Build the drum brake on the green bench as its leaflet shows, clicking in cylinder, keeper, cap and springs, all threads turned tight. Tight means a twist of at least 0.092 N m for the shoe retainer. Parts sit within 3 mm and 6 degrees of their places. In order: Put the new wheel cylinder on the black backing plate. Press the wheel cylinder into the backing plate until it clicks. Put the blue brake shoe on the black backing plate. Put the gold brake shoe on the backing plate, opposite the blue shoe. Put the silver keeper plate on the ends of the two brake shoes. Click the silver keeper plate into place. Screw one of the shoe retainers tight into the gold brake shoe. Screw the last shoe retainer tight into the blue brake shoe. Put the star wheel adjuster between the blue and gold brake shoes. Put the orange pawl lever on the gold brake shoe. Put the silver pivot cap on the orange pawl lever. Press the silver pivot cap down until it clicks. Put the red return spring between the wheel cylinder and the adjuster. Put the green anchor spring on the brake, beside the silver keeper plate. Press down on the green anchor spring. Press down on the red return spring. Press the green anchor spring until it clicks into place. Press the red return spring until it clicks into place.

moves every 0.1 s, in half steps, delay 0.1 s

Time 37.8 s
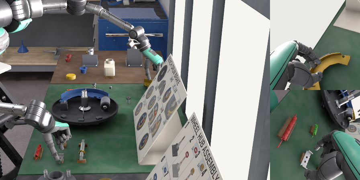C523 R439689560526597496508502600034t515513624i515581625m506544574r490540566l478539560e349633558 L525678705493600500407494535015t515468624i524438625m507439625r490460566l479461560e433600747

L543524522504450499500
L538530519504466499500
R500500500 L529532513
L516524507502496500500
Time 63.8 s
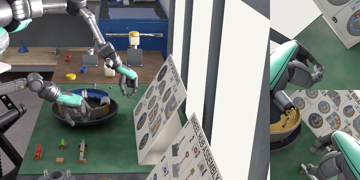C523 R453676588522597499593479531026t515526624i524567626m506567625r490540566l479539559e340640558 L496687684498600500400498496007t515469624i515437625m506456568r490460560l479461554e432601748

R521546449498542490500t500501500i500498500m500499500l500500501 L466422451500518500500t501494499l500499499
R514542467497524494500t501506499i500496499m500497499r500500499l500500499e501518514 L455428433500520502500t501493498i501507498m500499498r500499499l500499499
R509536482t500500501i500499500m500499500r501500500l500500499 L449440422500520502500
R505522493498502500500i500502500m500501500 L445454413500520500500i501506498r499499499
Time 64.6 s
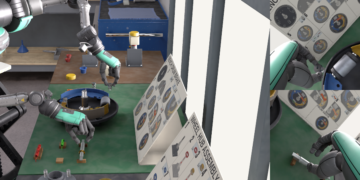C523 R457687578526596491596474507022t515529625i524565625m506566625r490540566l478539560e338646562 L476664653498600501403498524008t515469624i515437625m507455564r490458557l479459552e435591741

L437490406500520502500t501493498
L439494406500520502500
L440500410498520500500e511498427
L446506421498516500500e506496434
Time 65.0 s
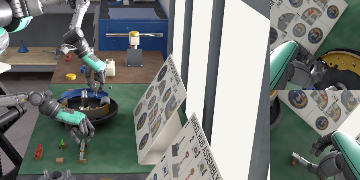C523 R457687578526596491596474507022t515529624i524565625m506566625r490540566l478539560e338646562 L463663633498600502408498538008t515468624i515437625m507455564r490458557l479459552e438589727

L455510435500512500500
R500496500 L471510453i501508498
L481518473t501494499i501507498
L491510487
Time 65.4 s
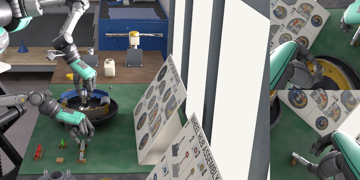C523 R457687578526596491596474507022t515529624i524565625m506566625r490540566l478539560e338646562 L454665621498600502411498545008t515468624i515437625m507455564r490458557l479459552e439589714

hold
L500498500
hold
hold
hold
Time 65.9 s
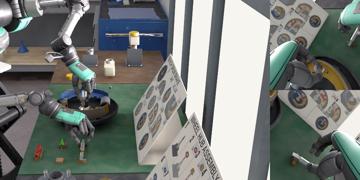C523 R457687578526596491596474507022t515529624i524565625m506566625r490540566l478539560e338646562 L454666620498600501411498545008t515469624i515437625m507455564r490458557l479459552e439590712

hold
L502500502
hold
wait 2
L498502502495500497500t501489496i502510497
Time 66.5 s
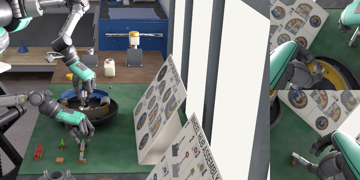C523 R457687578526596491596474507022t515529624i524565625m506566625r490540566l478539560e338646562 L454666620498600501411498545008t515469625i515437625m507455564r490458557l479459552e439590712

L497506505493502495500t501483494i502516495
L497508505t501483494m500500499
L498510502498500498500i502517494l500499499
L500512500t502484495i503517494r499499499
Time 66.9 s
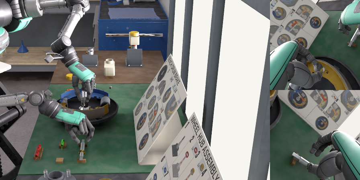C523 R457687578526596491596474507022t515529624i524565625m506566625r490540566l478539560e338646562 L454667620500600498411501546006t515467624i515437625m507455564r490458557l479459552e439591714

L500512500
L500514500
L500518500
L500518500
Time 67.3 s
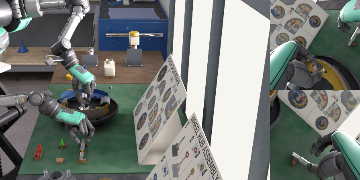C523 R457687578526596491596474507022t515529624i524565625m506566625r490540566l478539560e338646562 L454670620501600498411502545006t515467624i515438625m507455563r489457556l478458551e439593714

L500514500e500504492
L498510500e499496496
L498506500500504500500
L500500500500522500500
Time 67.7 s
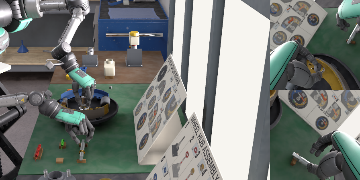C523 R457688578526596491596474507022t515529624i524565625m506566625r490540566l478539560e338647562 L454673620501600498411502545006t515467624i515438625m507455563r489457556l478458551e439594713

L500502502500540500500
L502498498500550500500
L502500498500554500500
L500498498498554500500e498490523
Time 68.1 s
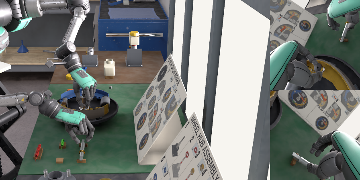C523 R457687578526596491596474507022t515529624i524565625m506566625r490540566l478539560e338646562 L454674620500600498425501566006t515468624i515438625m507455563r489457556l478458551e439593717

L500500500498552500500
L500500500500552500500
L500498498500552500500
L500498498500554500500
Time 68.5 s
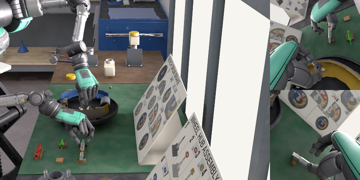C523 R457687578526596491596474507022t515529624i524565625m506566625r490540566l478539560e338647562 L454674620499600498455502589006t515468624i515438625m507455563r489457556l478458551e439591721

L500498498500554500500
L500498498500554500500m500499499
L498498500500554500500
L498498500500554500500t502481494i503518494
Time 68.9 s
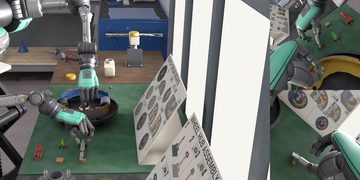C523 R457687578526596491596474507022t515529624i524565625m506566625r490540566l478539560e338647562 L454674620498600498492501600006t515468624i515438625m507455563r489457556l478458551e439596722

L498498498498554500500t502483494i503517494r500500499
L498498498498554500500i503516494e501532473
L498498500500554500500
L496498499500554500500t501480492i504520492
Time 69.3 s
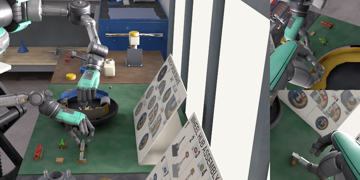C523 R457687578526596491596474507022t515529624i524565625m506566625r490540566l478539560e338647562 L455674620497600498531502595006t516467624i515438625m507454562r490457556l478458551e440605719

L496498499500554500500t500477491i504524490
L496498501500554498500t501473489i505528488
L498498500500554498500t501469486i506531485e493506442
L498498498500552500500t501466484i507534483
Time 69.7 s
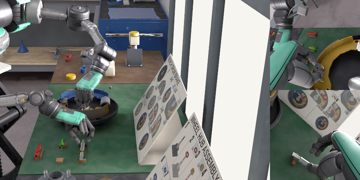C523 R457687578526596491596474507022t515529624i524565625m506566625r490540566l478539560e338647562 L454674619497600499565503576006t518467624i515438625m507455562r490457556l478458551e439610709

L498498498500550500500t500465482i507535481
L498498500500532500500
hold
hold
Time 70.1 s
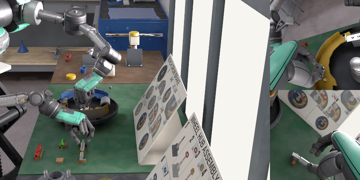C523 R457688578526596491596474507022t515529624i524565625m506566625r490540566l478539560e338647562 L454674619496600500586503551005t520466624i515438625m507455562r490457556l478458551e437611698

L498498502502500498500t497473489i505527488
Lt499491497i502510497
Lt500501500i500499500
Lt500501500i500499500
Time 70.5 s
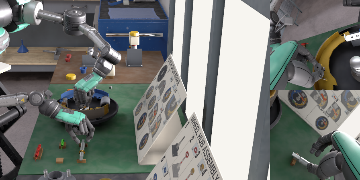C523 R457687578526596491596474507022t515529624i524565625m506566625r490540566l478539560e338647562 L454674619497600500586503550006t520467624i515438625m507455562r490457556l478458551e437611698

Lt500501500i500498500
Lt500501500i500498500
Lt499506500i500495500m500500502r500501501l500501501
Lt497506500i500495500m500502506r500501502l500500503
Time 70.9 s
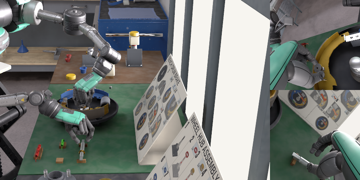C523 R457687578526596491596474507022t515529624i524565625m506566625r490540566l478539560e338647562 L454674619497600500586502550010t520469624i515435625m507455562r490457556l478458551e437611698

Lt496505500i500497500m500502507r500502506l500501504
Lt496503500m500501507r500501504l501503504
Lt496503500m500500506r501502504l501502505
L500500500m500500502r500502503
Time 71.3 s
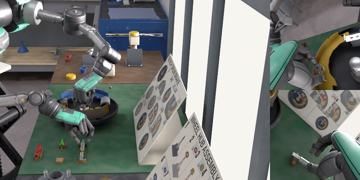C523 R457687578526596491596474507022t515529624i524565625m506566625r490540566l478539560e338647562 L454673619497600501586502550015t517474624i515431625m507457570r490459561l478460555e437611698

L500498500m499500502r500501503
L500494500t498503501l500500502
L500488500m500500502
L500482500r500499501
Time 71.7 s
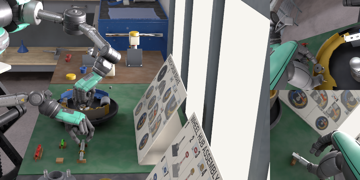C523 R457687578526596491596474507022t515529624i524565625m506566625r490540566l478539560e338647562 L454673619497600501586502550017t514476624i515431625m506457573r490461564l478461559e437611698

L500478500t501499500r500499501
L500484500r500499501
hold
hold
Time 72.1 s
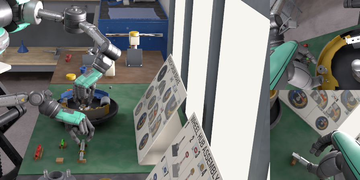C523 R457687578526596491596474507022t515529624i524565625m506566625r490540566l478539560e338646562 L454669619497600500586502550018t514477625i515430625m506457574r490460565l478461560e437609698

L498480511500496500500
L499462525500486500500e513474546
L501456549500470500500
L500462573500456500500
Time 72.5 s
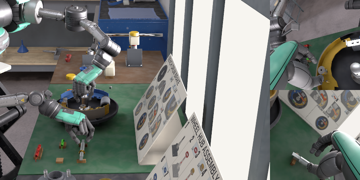C523 R457687578526596492596474507022t515529624i524565625m506566625r490540566l478539560e338647562 L454666621497600500584502554018t515476625i515430625m506457574r490460566l478461560e439607703

L499474594500444498500
L499484604500438500500e477478657
L498494608500436500500e462480646
L496500607502438500500e447486638
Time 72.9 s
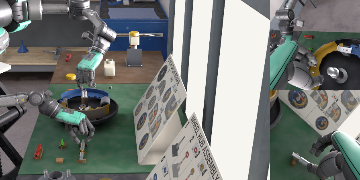C523 R457687578526596491596474507022t515529624i524565625m506566625r490540566l478539560e338646562 L455660640499600500557501582018t515476625i515430625m506457574r490460566l478461560e438602733

L496506607502438502500e436494626
L498510606500438502500e425500618
L498514606500436502500
L498514606502436500500
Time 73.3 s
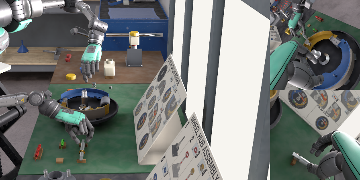C523 R457688578526596491596474507022t515529624i524565625m506566625r490540566l478539560e338647562 L454661662499600499514501599018t515476625i515430625m506457574r490460566l478461560e425600760

L498518606502436500500
L497522604502436502500
L497528604502438502500
L499530602502438502500
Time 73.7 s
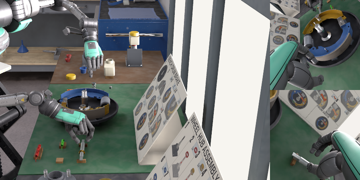C523 R457687578526596491596474507022t515529624i524565625m506566625r490540566l478539560e338647562 L454665685499600499467500594018t515476625i515430625m506457574r490460566l478461560e404603779

L499534602502436502500
L499538600502436502500
L500544596502436500500e426508518
L499550592504440499500e435512512
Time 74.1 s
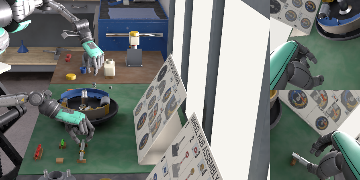C523 R457687578526596491596474507022t515529624i524565625m506566625r490540566l478539560e338647562 L453672707498600500428499569018t515476625i515430625m506457574r490460566l478461560e384605787

L498554578502452500500
L500558563502468502500
L501548538502484502500
L499538518
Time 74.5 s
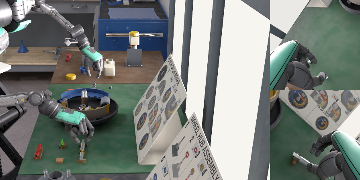C523 R457687578526596491596474507022t515529624i524565625m506566625r490540566l478539560e338647562 L453683723498600500408498540018t515476625i515430625m506457574r490460566l478461560e374606789

L499520506
hold
hold
hold
L500510500
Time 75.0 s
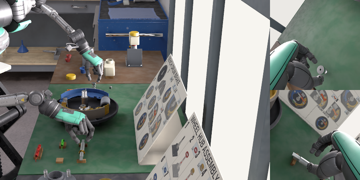C523 R457687578526596491596474507022t515529624i524565625m506566625r490540566l478539560e338647562 L453688726498600501408497538018t515476625i515430625m506457574r490460566l478461560e375606789

L500518500
L500520500
L500514500500500498500
L500508500
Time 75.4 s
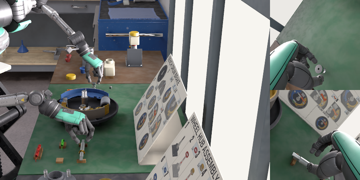C523 R457687578526596491596474507022t515529624i524565625m506566625r490540566l478539560e338647562 L453691726498600501408497538018t515476625i515430625m506457574r490460566l478461560e376607789

hold
hold
hold
Lt501494500i500504500
hold
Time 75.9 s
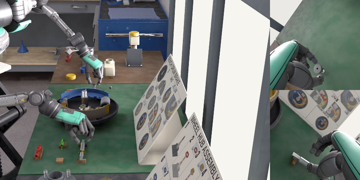C523 R457687578526596491596474507022t515529624i524565625m506566625r490540566l478539560e338647562 L453693726499600501408498538018t515476625i515431625m506457574r490460566l478461560e377607788

Lt500494500i500504500
Lt500495500i500504500
Lt500495500i500504500
Lt500495500i500505500
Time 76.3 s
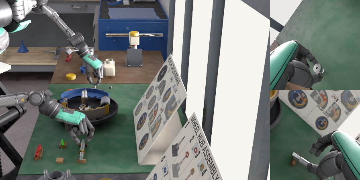C523 R457687578526596491596474507022t515529624i524565625m506566625r490540566l478539560e338647562 L453693726498600501408498538008t515469625i515435625m507457574r490460566l478461560e377607788

Lt500495498i500505498m500500499l501500499
Lt501489496i502510497m500500497r500500497l501500497
Lt501484494i502515495
Lm500500497r500500497l501500497
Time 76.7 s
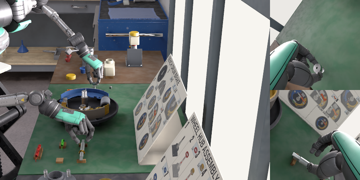C523 R457687578526596491596474507022t515529624i524565625m506566625r490540566l478539560e338647562 L453693726498600501408498538006t515467624i516437625m507457572r490460564l479461558e377607788

L500494500i502515495m500500497r500500497l501500498
L500484498m500500497l501500498
L500470490500504500500m500500497r500500497l500500498e490500502
L499456476500510500500e492500501
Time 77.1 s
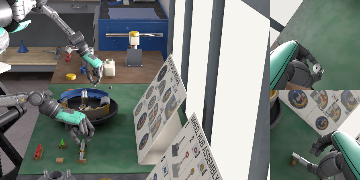C523 R457687578526596491596474507022t515529624i524565625m506566625r490540566l478539560e338647562 L453691726498600501408498538005t515467624i515437625m507456569r490460561l479461555e376607789

L499444451500516500500m500500497r500499497l500500498
L498440425500524500500
L498442405500530500500m500500497l500499498
L496448395500532500500
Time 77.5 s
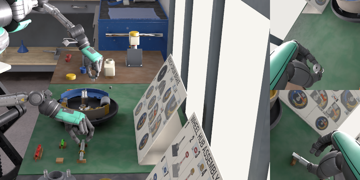C523 R457687578526596491596474507022t515529624i524565625m506566625r490540566l478539560e338646562 L453679714499600501414498551005t515467624i515437625m507456566r490459558l479461553e379606788

L497454389498532500500m500499498r499499499
L497458389498532500500
L497464389500532500500m500499499r500499499l500499499
L495468387500532500500
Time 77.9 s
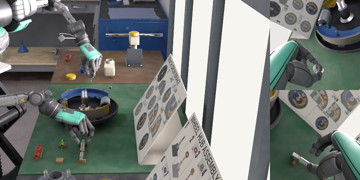C523 R457687578526596491596474507022t515529624i524565625m506566625r490540566l478539560e338646562 L452669690499600501429498570006t515467624i515437625m507455563r490458557l478460552e396604783

L494476393500530500500
L497482407498524500500r499499499l500499500e576484441
L497494429498516500500
L499502451
